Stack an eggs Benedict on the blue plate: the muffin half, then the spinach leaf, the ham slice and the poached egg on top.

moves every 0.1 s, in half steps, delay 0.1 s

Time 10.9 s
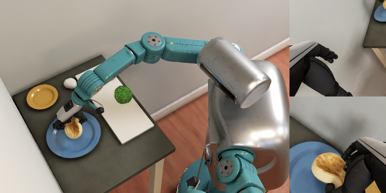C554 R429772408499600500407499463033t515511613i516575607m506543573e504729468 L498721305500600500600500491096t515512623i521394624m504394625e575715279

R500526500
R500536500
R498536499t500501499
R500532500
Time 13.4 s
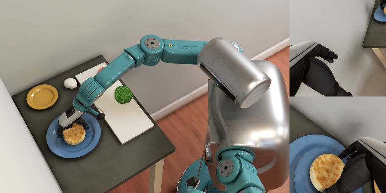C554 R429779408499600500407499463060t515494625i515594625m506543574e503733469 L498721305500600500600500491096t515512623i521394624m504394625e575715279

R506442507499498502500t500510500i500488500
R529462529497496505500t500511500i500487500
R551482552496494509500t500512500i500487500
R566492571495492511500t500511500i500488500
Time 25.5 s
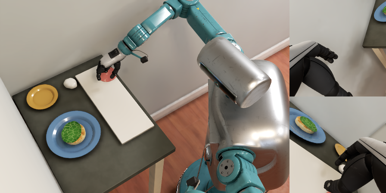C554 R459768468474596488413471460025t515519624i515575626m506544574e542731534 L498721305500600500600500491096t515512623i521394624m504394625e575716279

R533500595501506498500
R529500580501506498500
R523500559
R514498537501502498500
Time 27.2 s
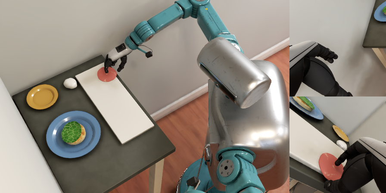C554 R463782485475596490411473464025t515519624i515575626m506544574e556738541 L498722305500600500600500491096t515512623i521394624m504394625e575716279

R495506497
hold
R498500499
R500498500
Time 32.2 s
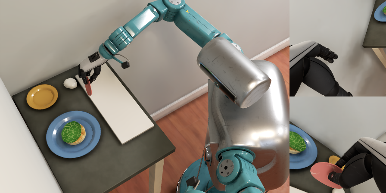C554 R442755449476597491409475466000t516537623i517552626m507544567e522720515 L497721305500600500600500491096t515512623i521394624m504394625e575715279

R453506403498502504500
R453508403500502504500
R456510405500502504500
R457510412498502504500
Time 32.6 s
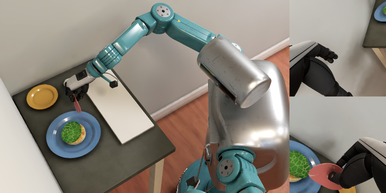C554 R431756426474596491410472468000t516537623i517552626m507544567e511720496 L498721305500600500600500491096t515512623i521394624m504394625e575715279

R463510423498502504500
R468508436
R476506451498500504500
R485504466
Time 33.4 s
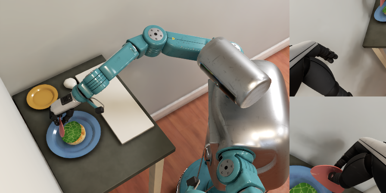C554 R421759404471595490410469469000t516537623i517552626m507544567e505724472 L498721305500600500600500491096t515512623i521394624m504394625e575715279

hold
hold
hold
hold
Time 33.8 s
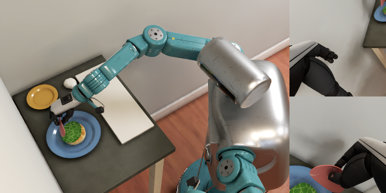C554 R421759405471595490410469469000t516537623i517552626m507544567e505724472 L498721305500600500600500491096t515512623i521394624m504394625e575715279

hold
hold
hold
hold
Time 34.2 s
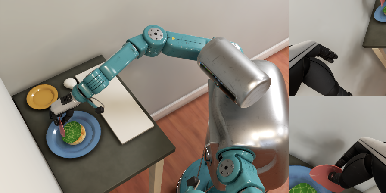C554 R421759405471595490410469469000t516537623i517552626m507544567e505724472 L498721305500600500600500491096t515512623i521394624m504394625e575715279

hold
hold
hold
hold
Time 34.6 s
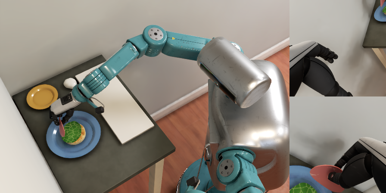C554 R421759405471595490410469469000t516537623i517552626m507544567e505724472 L498721305500600500600500491096t515512623i521394624m504394625e575715279

hold
hold
hold
hold
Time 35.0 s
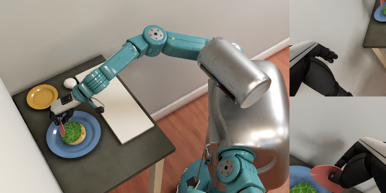C554 R421759405471595490410469469000t516537623i517552626m507544567e505724472 L498721305500600500600500491096t515512623i521394624m504394625e575715279

hold
hold
hold
R493506497
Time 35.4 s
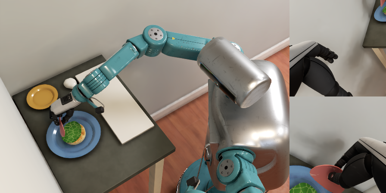C554 R421759405471595490410469469000t516537623i517552626m507544567e505724472 L498721305500600500600500491096t515512623i521394624m504394625e575715279

R485514493
R482520492
R484520492
R495524497
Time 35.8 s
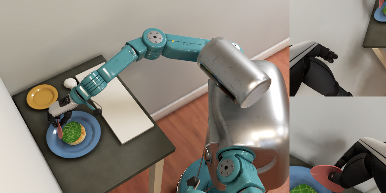C554 R418761403471595490410469469000t516537623i517552626m507544567e504726469 L498721305500600500600500491096t515512623i521394624m504394625e575715279

R506528501
R519526507
R530518512
R533516513
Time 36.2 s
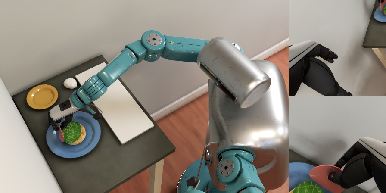C554 R418766403471595490410469469000t516537623i517552626m507544567e504728471 L498721305500600500600500491096t515512623i521394624m504394625e575715279

R534518512
R533522511
R529522509e504494524
R524522509e504496520
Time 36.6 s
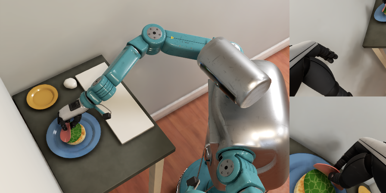C554 R426770406471595490410469469000t516537623i517552626m507544567e505728479 L498721305500600500600500491096t515512623i521394624m504394625e575715279

R521520507
R515520505
R509518504
R504510502
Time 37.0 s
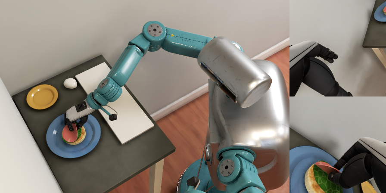C554 R431774408471595490410469469000t516537623i517552626m507544567e505728482 L498721305500600500600500491096t515512623i521394624m504394625e575715278

hold
hold
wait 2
Rt500498501i500501500m500500501
R502498501t499484502i498518502m500500503
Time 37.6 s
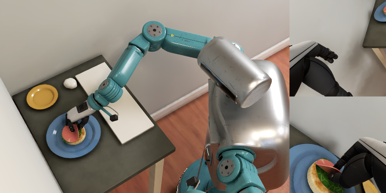C554 R431776408471595490410469469000t516537623i517552626m507544567e505728483 L498721305500600500600500491096t515512623i521394624m504394625e575715279

R506496501t500469501i499532501m500500506
R510492502t500468500i499534500m500500503
R514490504i500525498m500500502
R515488507i500512498m500500502
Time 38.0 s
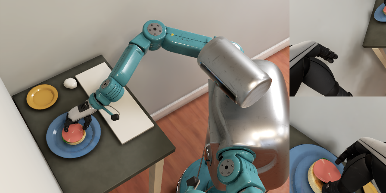C554 R433775408471595490410469469042t515507625i515584627m507544572e506728483 L498721305500600500600500491096t515512623i521394624m504394625e575715279

R516486508
R515480505
R512468503
R506460507500504500500
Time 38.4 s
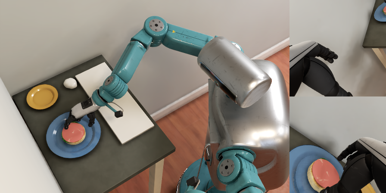C554 R436771409471595490410469469052t515501624i515592625m507543574e507725486 L498721305500600500600500491096t515512623i521394624m504394625e575715279

R496472527502514496500
R489490548503526493500
R486502559502532490500
R486502564502534490500
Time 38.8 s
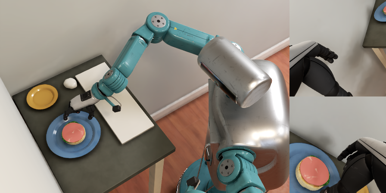C554 R435766416473596494406472480052t515501624i515592625m507543574e508722487 L498721305500600500600500491096t515512623i521394624m504394625e575715278

R486502564501536489500
R486502564500536491500
R484504563500534491500
R483504565500534491500
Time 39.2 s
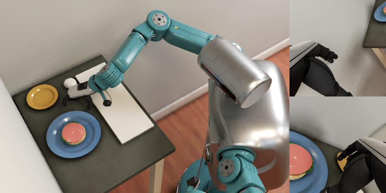C554 R432767430479598500402479505052t515501624i515592625m507543574e509721489 L498721305500600500600500491096t515512623i521394624m504394625e575715278

R485504566501534489500
R485504566500534491500
R486504564498534490500
R486506564498536490500
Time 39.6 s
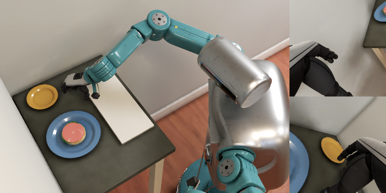C554 R429768444487599504405486529052t515501624i515592625m507543574e509721489 L498721305500600500600500491096t515512623i521394624m504394625e575715279

R484506563497536492500
R484504563495534491500
R485504566495534491500
R486504564494534493500
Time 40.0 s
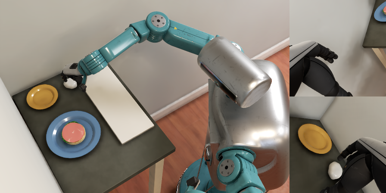C554 R426769458495600503415494553052t515501624i515592625m507543574e508722489 L498721305500600500600500491096t515512623i521394624m504394625e575715278

R487504556496528494500
R489504543498522495500
R493502523499512497500
hold
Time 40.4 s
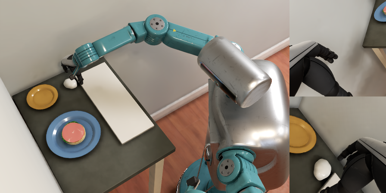C554 R424770468500600500427499568052t515501624i515592625m507543574e507724487 L498721305500600500600500491096t515512623i521394624m504394625e575715279

hold
hold
R489510504
R478524505
R473540505
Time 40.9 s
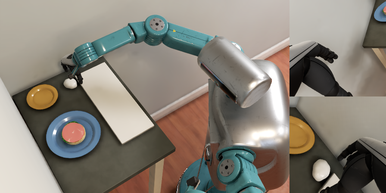C554 R423770469499600501427499568052t515501624i515592625m507543574e507724486 L498721305500600500600500491096t515512623i521394624m504394625e575715279

R476548504
R483546503
R492540503
R497532501
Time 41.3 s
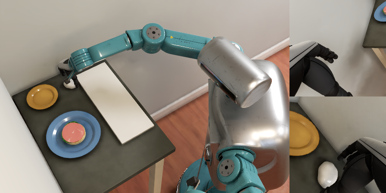C554 R419778470500600501427499568052t515501624i515592625m507543574e505730481 L498721305500600500600500491096t515512623i521394624m504394625e575715279

R500522500
hold
hold
hold
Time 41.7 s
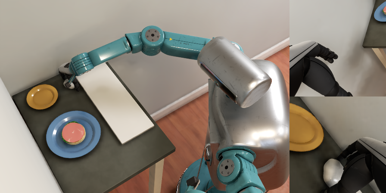C554 R418784470500600501427499568052t515501624i515592625m507543574e504733481 L498721305500600500600500491096t515512623i521394624m504394625e575715279

Rt500505500i500493500
R500500500t500511500i500488500
Rt500512500i500487500
Rt500511500i500488500
Rt500510500i500488500
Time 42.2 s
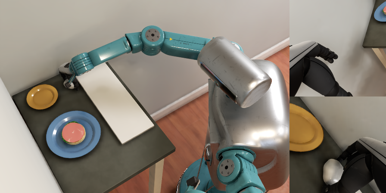C554 R418784470499600501427499568040t515508625i515583625m507543574e504733481 L498721305500600500600500491096t515512623i521394624m504394625e575715279

Rt500509500i500488500
Rt500509500i500495500
Rt500510500i500495500
Rt500503499i500494499m500500499
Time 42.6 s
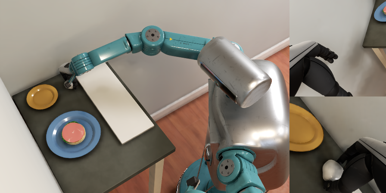C554 R418784470499600501427499568023t515519625i515571626m507543574e504733481 L498721305500600500600500491096t515512623i521394624m504394625e575715279

Rt500503499i501492499m500500497
Rt500503499i501491499
Rm500500497
R500498500m500500497
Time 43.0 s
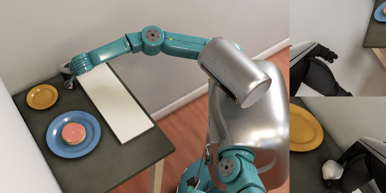C554 R418784470499600501427499568019t515521624i515566625m507543571e504733481 L498721305500600500600500491096t515512623i521394624m504394625e575715279

R500494500t500505499i500495499
R500484500
R500470500
R499452497
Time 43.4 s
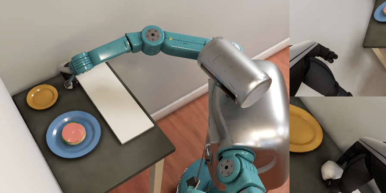C554 R418783470499600501427499568016t515523624i515564625m507544569e505732481 L498721305500600500600500491096t515512623i521394624m504394625e575715279

R502434492i501496499m500500499
R506428474500496500500
R508438449500490500500
R511462424500484500500
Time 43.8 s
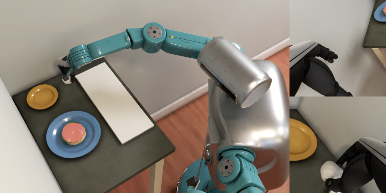C554 R418770468499600501426499567015t515523624i516563625m507544568e505726479 L498721305500600500600500491096t515512623i521394624m504394625e575715279

R516486404500480500500
R519502394500478500500
R518508389500478500500
R518510391500478500500
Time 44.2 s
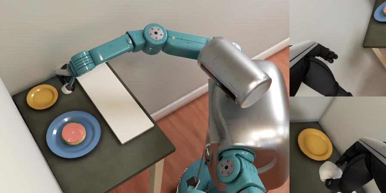C554 R421766449499600501418499557015t515523624i516563625m507544568e505723473 L498721305500600500600500491096t515512623i521394624m504394625e575715279

R519510392500478500500e497512450
R518508396498478499500e498524448
R516508399498480499500e501524441
R515508412500482500500
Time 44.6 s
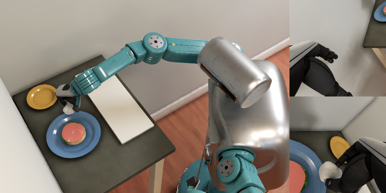C554 R425768426499600500410499543015t515523624i516563625m507543568e505726462 L498721305500600500600500491096t515512623i521394624m504394625e575715279

R512506426500486500500
R509504447500490500500
R506502463500492500500
R504502478
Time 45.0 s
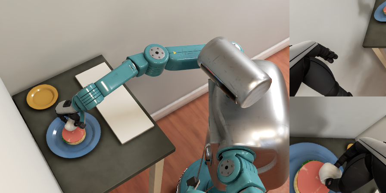C554 R428769410500600500406499533014t515524624i516562625m507543568e506728451 L498721305500600500600500491096t515512623i521394624m504394625e575715279

hold
hold
hold
hold
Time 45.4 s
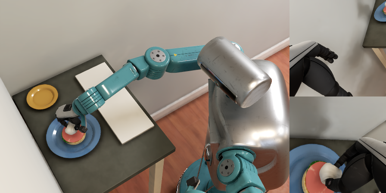C554 R428770407499600500405499531014t515524624i516562625m507543568e507728449 L498721305500600500600500491096t515512623i521394624m504394625e575715278

hold
hold
hold
hold
Rm500500501
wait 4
R500512500
R498524499
R498530499
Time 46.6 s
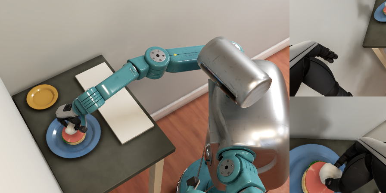C554 R428770408499600500405499531014t515524624i516562625m507543568e507729449 L498721305500600500600500491096t515512623i521394624m504394625e575715278

R500528500
R500520500
R500514500
R501508498
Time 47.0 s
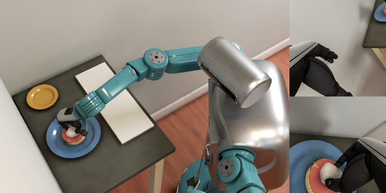C554 R428775408499600500405499531014t515524624i516562625m507543568e506731450 L498721305500600500600500491096t515512623i521394624m504394625e575715278

R500504500
hold
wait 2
Rt501502500i500499500
Rt500494501i499509501m499500502
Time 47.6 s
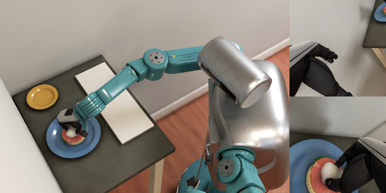C554 R428777408499600500405499531014t515524624i516562625m507543568e506732450 L498721305500600500600500491096t515512623i521394624m504394625e575715278

Rt500483501i499522501m499499503
Rt500480500i499526500m500499504
Rt500483499i500522498
Rt501491499i501511499m500501503
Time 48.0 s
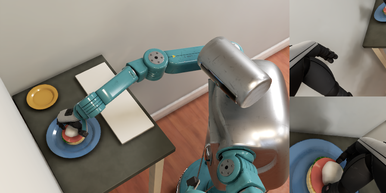C554 R428777408499600500405499531043t515507625i515586626m506542572e506732450 L498721305500600500600500491096t515512623i521394624m504394625e575715278

Rt500497500i500503500
Ri500499500
R500496500
R500486500t500501500
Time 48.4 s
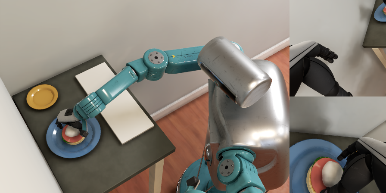C554 R428777408499600500405499531052t515501624i515592625m506543574e506732450 L498721305500600500600500491096t515512623i521394624m504394625e575715278

R500468500
R502446501
R509428504
R524420515
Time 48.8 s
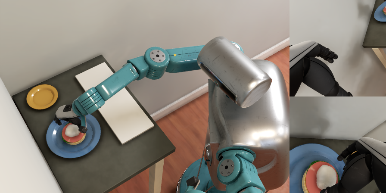C554 R428768408499600500405499531050t515502624i515592625m506544574e507729449 L498721305500600500600500491096t515512623i521394624m504394625e575715279

R536422528
R546436535
R548450534
R545464532
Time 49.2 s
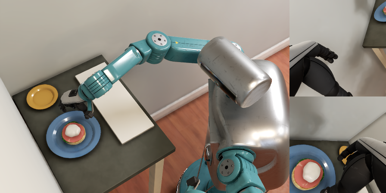C554 R436754413499600500405499531050t515502624i515592625m506544574e507719459 L498721305500600500600500491096t515512623i521394624m504394625e575715278

R536474526
R525484518
R514488509
R506496505
